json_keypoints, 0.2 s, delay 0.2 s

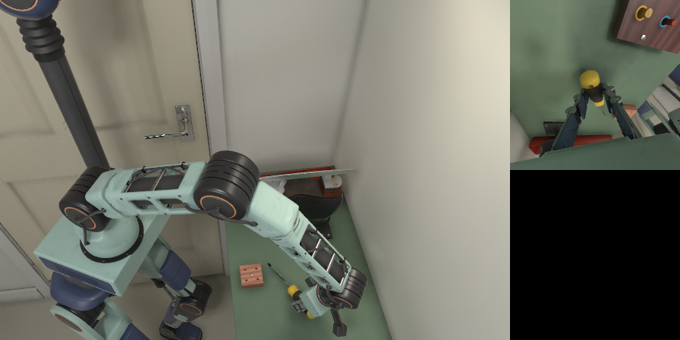R 501 89 824, -30 20 -93, -57 -82 0, 32. Base. Camera 539 -384 1891, -23 61 -76, 94 35 0
{"arm": {"points": [536.7, 64.8, 936.3, 515.9, 110.7, 824.3, 486.2, 67.9, 824.4]}, "base": [0.0, 0.0, 0.000]}

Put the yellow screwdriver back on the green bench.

{"arm": {"points": [535.7, 66.0, 921.6, 508.3, 97.6, 808.6, 496.8, 81.0, 808.6]}, "base": [-0.1, -0.1, 0.000]}
